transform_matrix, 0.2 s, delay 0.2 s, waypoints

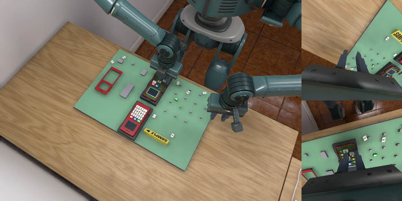R 345 -43 54, 0 0 -100, 1 100 0, 20. L 419 204 114, 0 0 -100, 34 -94 0, 27. Base. Camera 791 139 838, -39 -21 -90, -49 87 1
right matrix: -1.000 0.007 0.004 0.345 0.007 1.000 -0.001 -0.043 -0.004 -0.001 -1.000 0.054; gripper: 0.020
left matrix: 0.941 0.339 0.001 0.419 0.339 -0.941 0.002 0.204 0.002 -0.002 -1.000 0.114; gripper: 0.027
base: 0.000 0.000 0.000

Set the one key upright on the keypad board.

right matrix: -1.000 -0.002 0.004 0.345 -0.002 1.000 0.000 -0.049 -0.004 0.000 -1.000 0.063; gripper: 0.023
left matrix: 0.938 0.346 0.000 0.418 0.346 -0.938 0.003 0.203 0.001 -0.003 -1.000 0.114
